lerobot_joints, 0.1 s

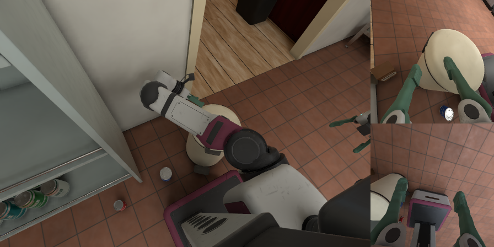R joints 90 -8 26 -164 108 -148, 520 84 547, 0 0 -100, 0 -100 0, 100. L joints -62 72 72 -3 64 -96, 152 536 404, 65 -45 -61, -9 -84 53, 50. Torso joints 265. Camera -173 164 1134, 26 36 -90, 88 -47 7
{"right_j1.pos": 90.0, "right_j2.pos": -8.4, "right_j3.pos": 26.0, "right_j4.pos": -163.7, "right_j5.pos": 107.8, "right_j6.pos": -148.3, "right_grip.pos": 100, "left_j1.pos": -61.7, "left_j2.pos": 72.4, "left_j3.pos": 71.5, "left_j4.pos": -3.4, "left_j5.pos": 63.7, "left_j6.pos": -96.4, "left_grip.pos": 50, "t1.pos": 264.7}

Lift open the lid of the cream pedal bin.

{"right_j1.pos": 90.0, "right_j2.pos": -8.4, "right_j3.pos": 26.1, "right_j4.pos": -163.8, "right_j5.pos": 107.8, "right_j6.pos": -148.3, "right_grip.pos": 100, "left_j1.pos": -62.7, "left_j2.pos": 66.5, "left_j3.pos": 69.7, "left_j4.pos": -1.4, "left_j5.pos": 64.1, "left_j6.pos": -96.6, "left_grip.pos": 44, "t1.pos": 264.7}
